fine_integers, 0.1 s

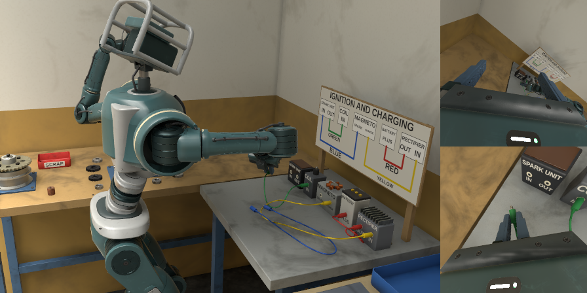R 512 77 80, 45 43 -78, 69 -73 0, 13. L 172 416 463, 96 -5 -29, 8 -91 41, 110. Base. Camera -214 -1315 732, 33 88 -34, 94 -34 3
51230,7693,8015,-25582,-10181,-8890,1263,17240,41559,46294,22665,4489,16594,11000,0,0,0

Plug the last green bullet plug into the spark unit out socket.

52250,7277,7415,-26787,-8037,-9315,44,17243,41556,46294,22664,4488,16595,11000,10,2,1
